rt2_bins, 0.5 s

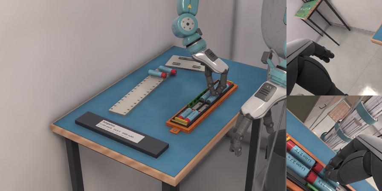R 77 -349 42, 0 0 -100, -29 96 0, 0, tips 15 40 125, 21 51 125, 4 51 125. L 282 -25 134, 0 0 -100, -100 0 0, 96, tips 15 12 123, 21 -106 124, 4 -106 125. Base. Camera 957 497 736, -50 -70 -51, -80 60 -3

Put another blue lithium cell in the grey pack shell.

0 128 128 120 128 128 128 254 129 142 122 127 117 123 128 122 125 128 128 128 128 128 128 0 128 128 128 128 128 128 128 128 128 128 128 128
